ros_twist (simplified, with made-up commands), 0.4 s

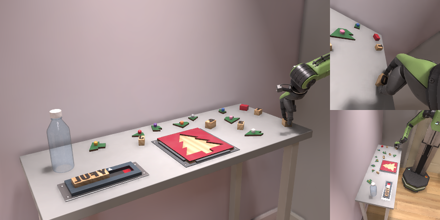R 205 -437 26, -7 3 -100, -21 -98 -1, 21, tips 15 21 125, 15 71 125, 6 44 74, -10 40 66. Base. Camera 912 623 491, -19 -92 -33, -98 21 -3

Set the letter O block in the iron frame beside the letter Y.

twist: {linear: {x: 0.000, y: 0.000, z: 0.000}, angular: {x: 0.00, y: 0.00, z: 0.00}}
gripper: {position: 0.003}
thumb: {thumb_x: 0.003, thumb_y: 0.025, thumb_z: -0.004}
index: {index_x: 0.005, index_y: -0.023, index_z: -0.004}
middle: {middle_x: 0.001, middle_y: 0.000, middle_z: -0.007}
ring: {ring_x: 0.000, ring_y: 0.000, ring_z: -0.007}
cmd_vel: {linear: {x: 0.000, y: 0.000}, angular: {z: 0.000}}
